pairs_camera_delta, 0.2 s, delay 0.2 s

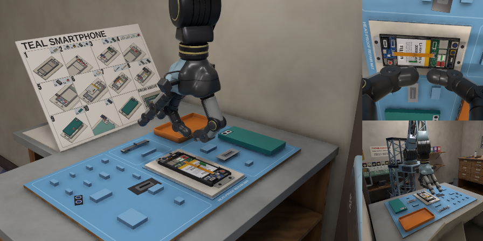R 24 36 870, 0 93 37, -75 -25 62, 10, tips 0 -17 158, 30 125 157, 0 16 160, -30 125 157. Camera 1308, 0 -93 -37

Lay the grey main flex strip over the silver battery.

position x=-75 y=-23 z=+62 rotation rx=-0.1 ry=+0.0 rz=-0.1 grip=-1 thumb thumb_x=+0 thumb_y=+0 thumb_z=+0 index index_x=+0 index_y=+0 index_z=+0 middle middle_x=+0 middle_y=+0 middle_z=+0 ring ring_x=+0 ring_y=-1 ring_z=+0
